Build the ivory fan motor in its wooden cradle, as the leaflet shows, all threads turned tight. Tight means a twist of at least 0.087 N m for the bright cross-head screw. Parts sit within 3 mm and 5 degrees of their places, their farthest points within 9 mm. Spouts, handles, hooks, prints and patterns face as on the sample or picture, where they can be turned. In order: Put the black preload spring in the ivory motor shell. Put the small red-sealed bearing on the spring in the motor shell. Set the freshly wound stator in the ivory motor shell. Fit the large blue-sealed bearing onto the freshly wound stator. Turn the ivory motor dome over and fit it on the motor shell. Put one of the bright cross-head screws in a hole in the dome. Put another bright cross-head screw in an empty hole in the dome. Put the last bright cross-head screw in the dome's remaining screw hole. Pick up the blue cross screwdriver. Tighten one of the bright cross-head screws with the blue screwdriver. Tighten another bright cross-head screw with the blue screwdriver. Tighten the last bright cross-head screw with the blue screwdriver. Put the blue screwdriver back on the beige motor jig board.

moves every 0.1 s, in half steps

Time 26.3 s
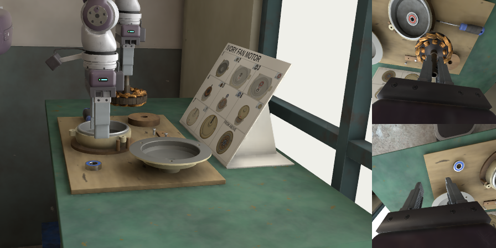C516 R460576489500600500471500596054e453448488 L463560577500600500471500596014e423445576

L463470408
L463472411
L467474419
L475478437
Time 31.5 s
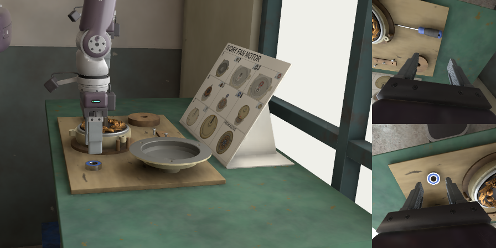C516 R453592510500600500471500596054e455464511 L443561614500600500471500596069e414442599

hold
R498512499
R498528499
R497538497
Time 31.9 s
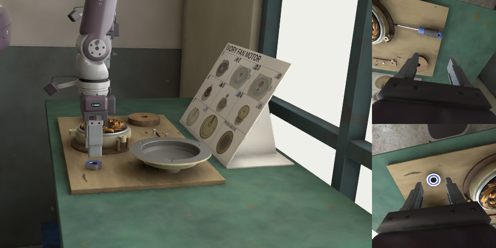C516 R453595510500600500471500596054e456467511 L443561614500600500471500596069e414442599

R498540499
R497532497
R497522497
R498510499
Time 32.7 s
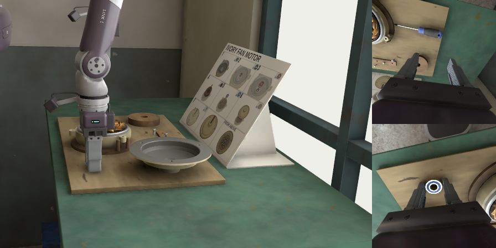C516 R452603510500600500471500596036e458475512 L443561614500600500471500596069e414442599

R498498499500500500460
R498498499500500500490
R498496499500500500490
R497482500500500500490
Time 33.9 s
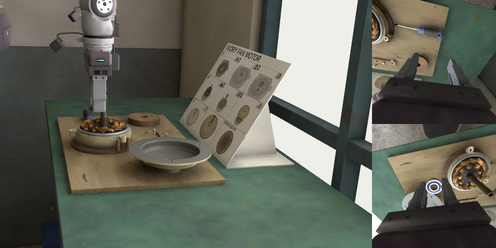C516 R454571524500600500471501596036e442446515 L443561614500600500471500596069e414443599

R504432572
R503442582502500501500
R505454589
R507474590
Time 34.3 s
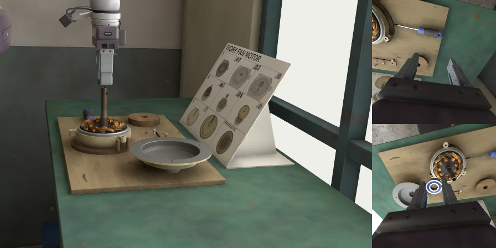C516 R455560541500600499471501596036e432439519 L443561614500600500471500596069e414443599

R505490586
R504502566
R502506544503500500500
R500504521 L497498497
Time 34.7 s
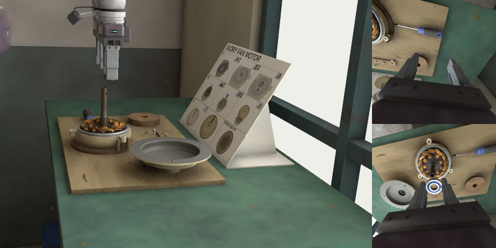C516 R456561554500600500471500596036e431442526 L443561614500600500471500596069e414443599

hold
hold
hold
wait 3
R498498496
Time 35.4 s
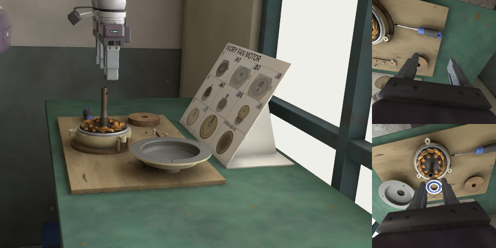C516 R456561554500600500471500596036e431443527 L443561614500600500471500596069e414443599

hold
hold
hold
R489506491
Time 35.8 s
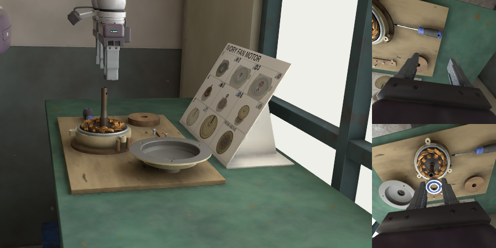C516 R456561554500600500471500596036e431443526 L443561614500600500471500596069e414443599

R480514486
R480520486
R485522490
R492520493
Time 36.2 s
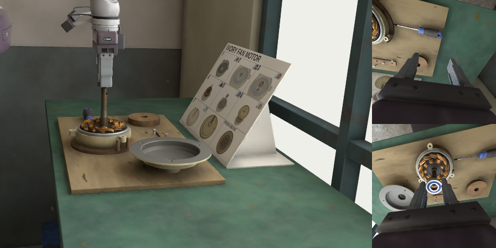C516 R452565551500600500471500596036e432444527 L443561614500600500471500596069e414443599

R497516497
hold
R497502497
hold
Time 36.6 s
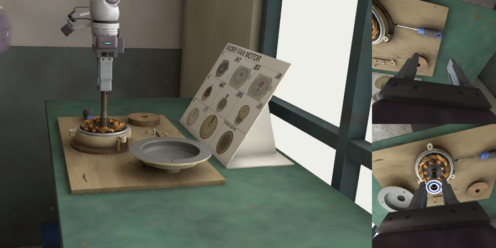C516 R452567551500600500471500596036e432446528 L443561614500600500471500596069e414443599

hold
R498518499
R498540499
R498556499
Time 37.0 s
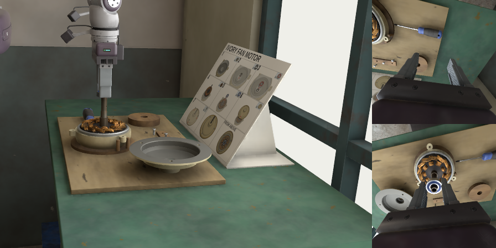C516 R452573551500600500471500596036e434449530 L443561614500600500471500596069e414443599

R498558499
R498546499
R498530499501500498510
R498514499501500498509
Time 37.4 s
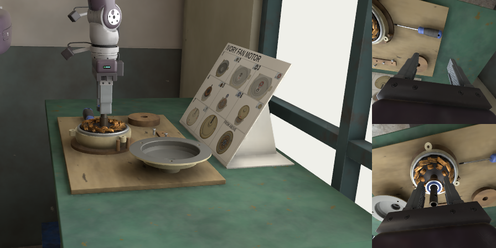C516 R452582552500600500471500596045e437457534 L443561614500600500471500596069e414443599

R497502497
R497488497
R498476499
R500472497
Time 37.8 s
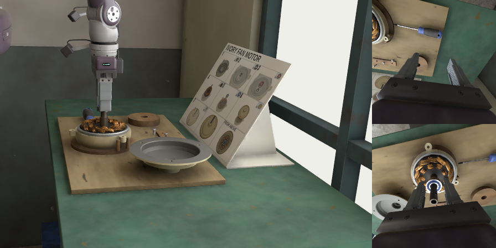C516 R452579552500600500471500596045e436456533 L443561614500600500471500596069e414443599

R500476497
R498484499
hold
hold
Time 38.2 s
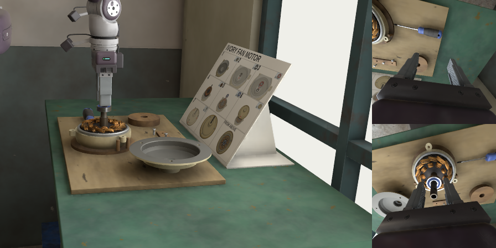C516 R452576552500600500471500596045e435453532 L443561614500600500471500596069e414443599

R500500497500500500474
hold
hold
hold
R497500497
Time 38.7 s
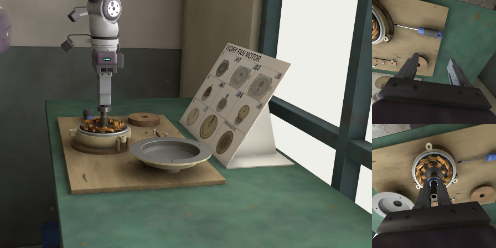C516 R452577551500600500471500596019e435453532 L443561614500600500471500596069e414443599

R498508499
R498516499
R498520499
R498518499
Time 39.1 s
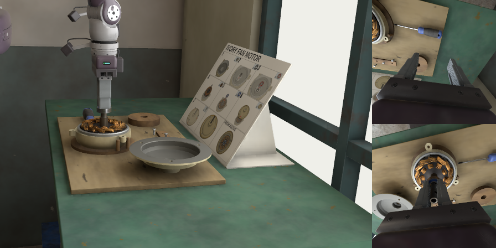C516 R452579552500600500471500596019e436455533 L443561614500600500471500596069e414443599

R500520497
R498528496
R498536496
R498542496
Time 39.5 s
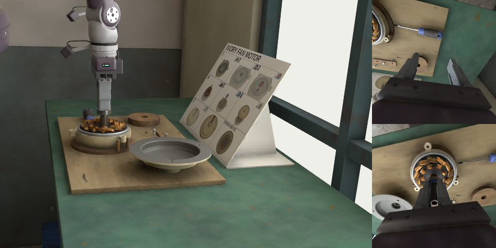C516 R452581552501600501471500596019e437457534 L442561614500600500471500596069e414443599

R498542496
R498540496
hold
hold
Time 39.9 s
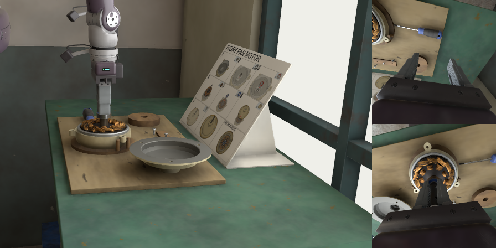C516 R452583552501600501471500596019e437459534 L442561614500600500471500596069e414443599

hold
R500518497499500502521
R500502497
R500476497
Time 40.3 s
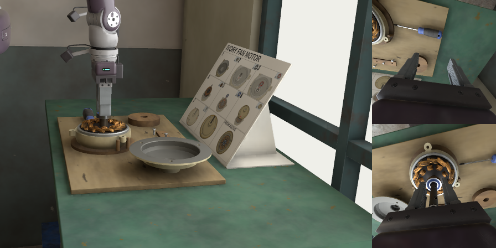C516 R452583552500600500471500596040e437459534 L443561614500600500471500596069e414443599

R500444497
R495422496
R494418495
R497432497
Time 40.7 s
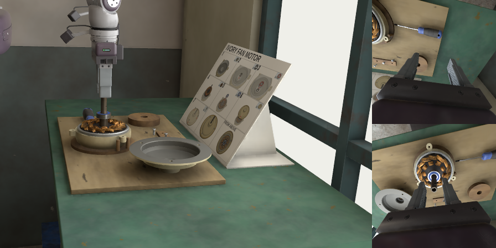C516 R452569551501600500471500596040e432447529 L442561614500600500471500596069e414443599

R503452497500500500506
R515472492
R531482482
R553490469
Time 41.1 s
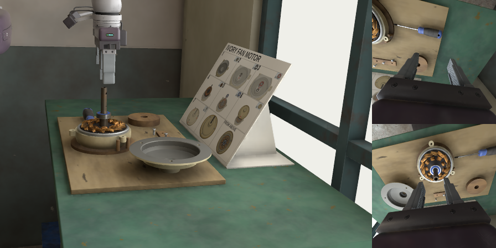C516 R455562550501600500471500596046e432442525 L443561614500600500471500596069e414443599

R569500459
R579514454
R583526453
R582538454
